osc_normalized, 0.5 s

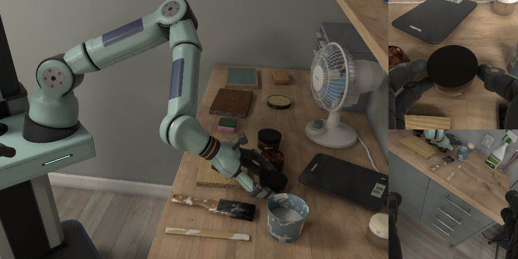R 473 -35 234, 42 78 -46, 90 -31 30, 152, tips 0 -92 177, 15 90 178, -15 90 178. L 659 553 36, 49 66 -56, 80 -59 0, 70, tips 0 47 177, 15 -48 178, -15 -43 178. Camera 1181 -50 670, -70 49 -52, 57 82 0

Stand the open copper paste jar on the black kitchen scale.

[0.000, 0.000, 0.000, 0.000, 0.000, 0.000, -1.00, 0.000, 0.000, 0.000, 0.000, 0.000, 0.000, 0.000, 0.000, 0.000, 0.000, 0.000, 0.000, 0.000, 0.000, 0.000, -0.09, 0.000, 0.049, 0.001, 0.000, -0.026, 0.001, 0.000, -0.058, 0.000]
